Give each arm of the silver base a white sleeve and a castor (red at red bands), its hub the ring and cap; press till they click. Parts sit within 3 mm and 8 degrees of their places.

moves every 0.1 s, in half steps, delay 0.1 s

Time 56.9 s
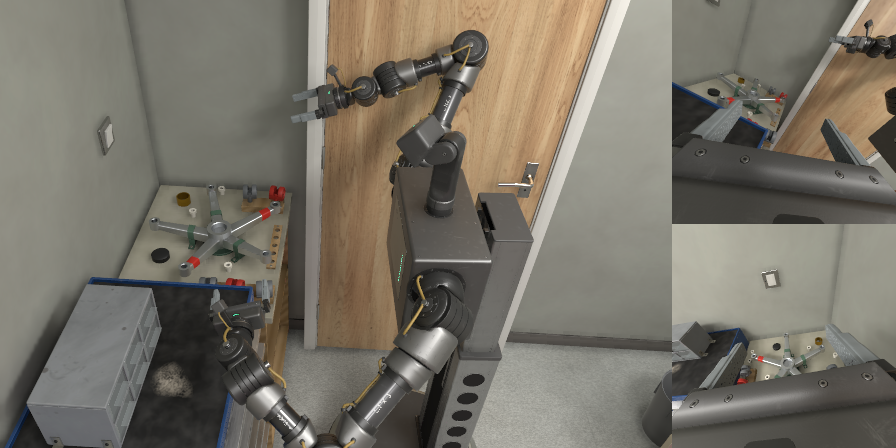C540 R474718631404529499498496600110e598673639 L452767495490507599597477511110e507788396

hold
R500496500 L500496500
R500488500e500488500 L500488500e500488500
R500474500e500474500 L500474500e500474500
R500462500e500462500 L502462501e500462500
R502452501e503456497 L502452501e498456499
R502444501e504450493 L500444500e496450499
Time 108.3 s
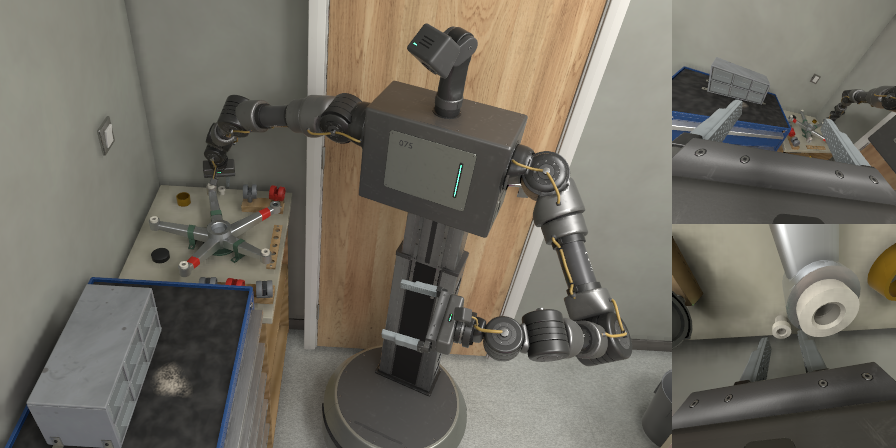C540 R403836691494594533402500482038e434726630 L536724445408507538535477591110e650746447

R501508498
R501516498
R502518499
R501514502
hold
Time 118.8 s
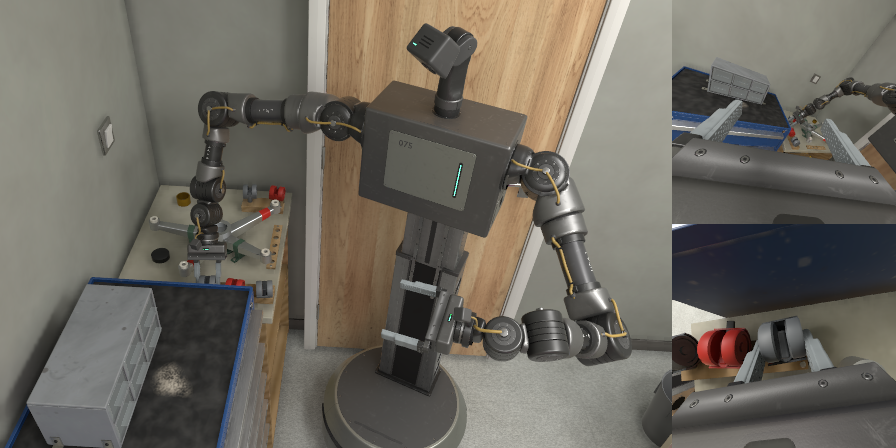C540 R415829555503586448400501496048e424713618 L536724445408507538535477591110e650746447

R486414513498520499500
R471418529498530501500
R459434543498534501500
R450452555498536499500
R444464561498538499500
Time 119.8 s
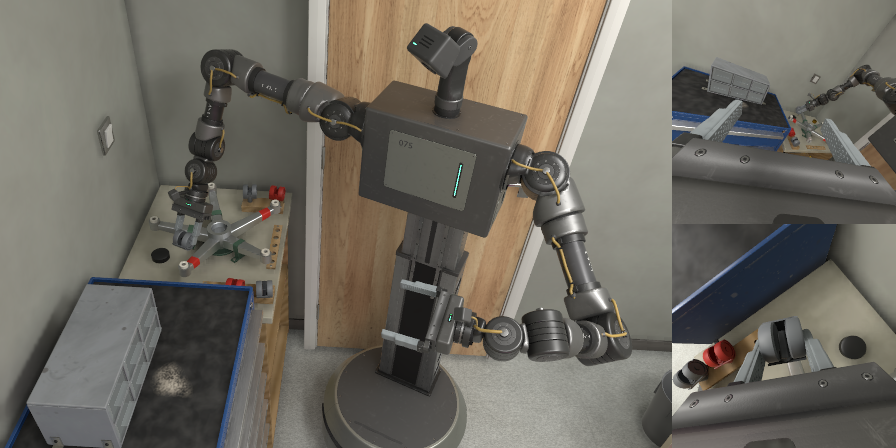C540 R395803576476584451411500545048e428686627 L536724445408507538535477591110e650746447

R430500572499538502500
R432506573499538502500
R430508572499538504500
R435510569499534504500
R444512561499530502500
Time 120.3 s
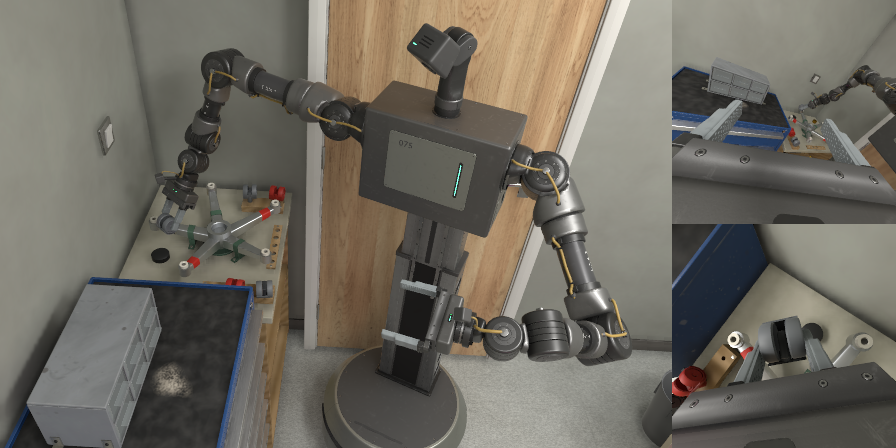C540 R378803594461583460429500571048e428687627 L536724445408507538535477591110e650746447

R456510548499524502500
R471508531499516502500
R485504517499510502500
R494500507500504500500
hold
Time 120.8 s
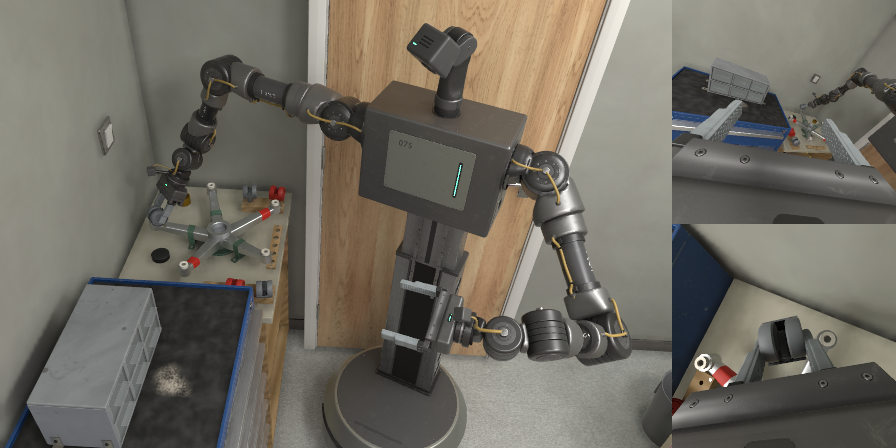C540 R368806605453582467444500583048e427692626 L536724445408507538535477591110e650746447

hold
hold
R485498517
R468500533
R461502543
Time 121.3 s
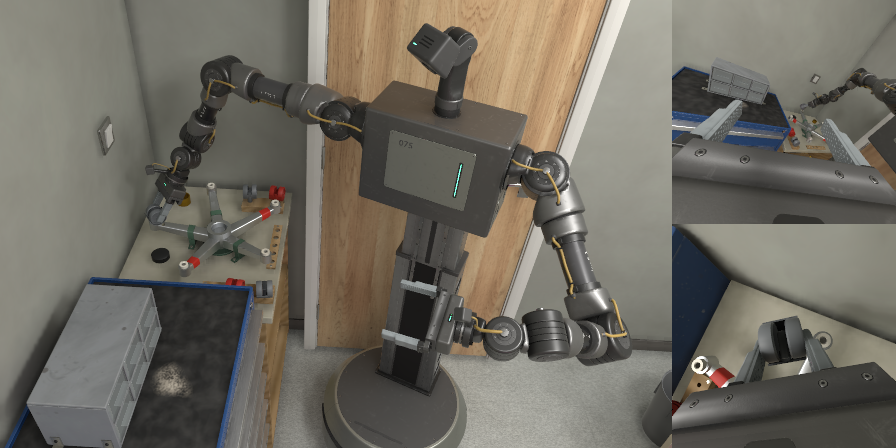C540 R366806607453582468444500583048e427692626 L536724445408507538535477591110e650746447

R462504541
R465502536
R471504529502500501500
R480502521
R488504515
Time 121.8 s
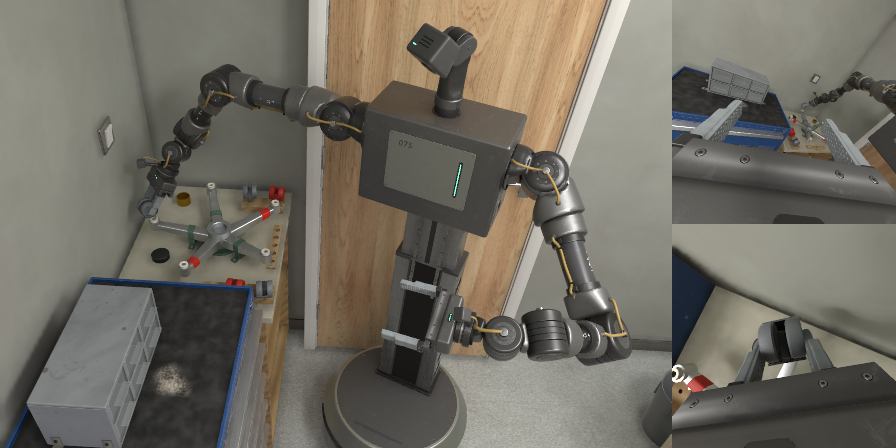C540 R357807616453582468444500583048e426699625 L536724445408507538535477591110e650746447

R494506509
R497510503
R500516500
R500520500
R500524500
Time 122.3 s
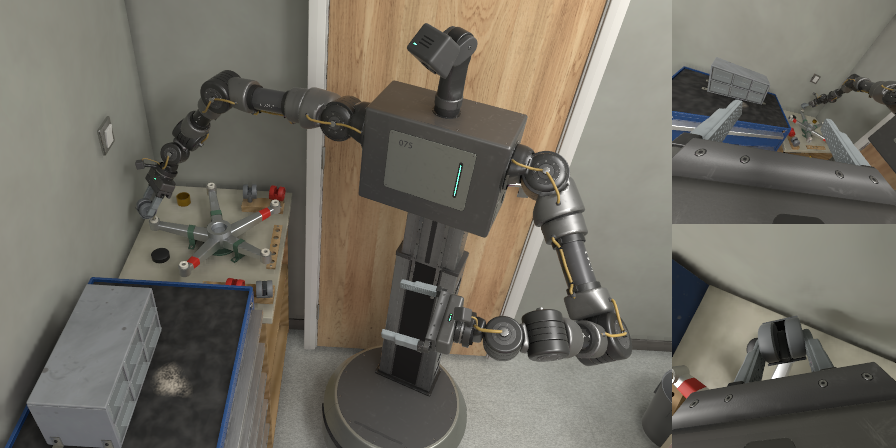C540 R356810617453582468444500583048e426703624 L536724445408507538535477591110e650746447

R502528499
R502528501
R502528501
R502534499
R502542499
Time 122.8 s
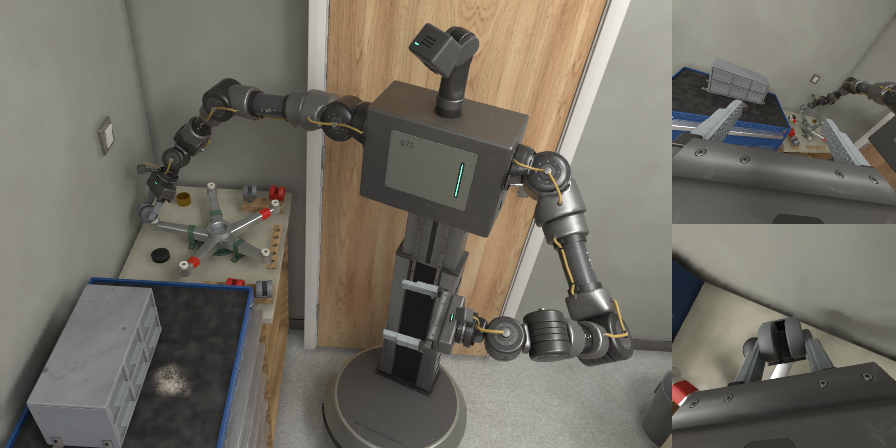C540 R356814617452582468444499583048e426709623 L537724445408507538535477591110e650746447

R501542498
hold
hold
hold
hold
R502526499
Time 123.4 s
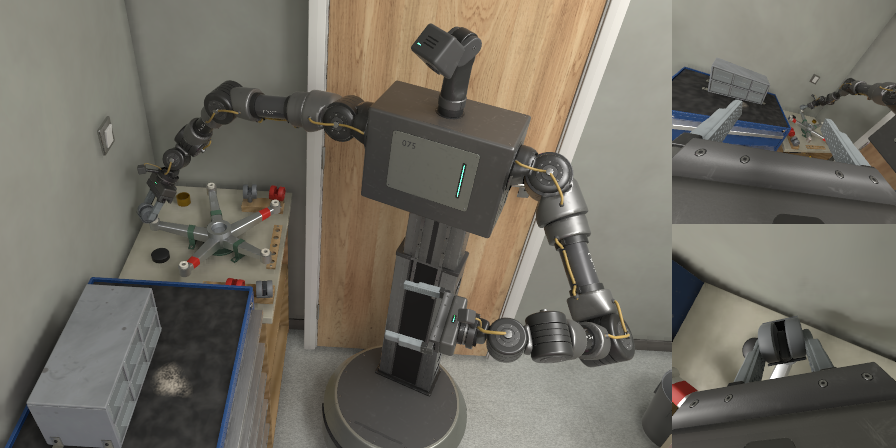C540 R356814617452582468444499583049e426711623 L538724444408506538535477591110e650746447

R502512499
R501504498
R502498499
R502496499
hold
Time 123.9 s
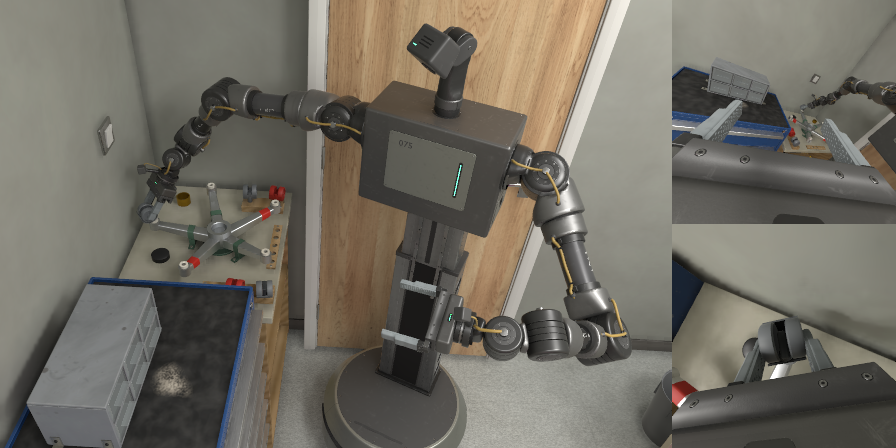C540 R356814617452582468444499583048e426709623 L536724445408507538535477591110e650746447

hold
R502496501501500498514
hold
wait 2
R502498501
R502492501
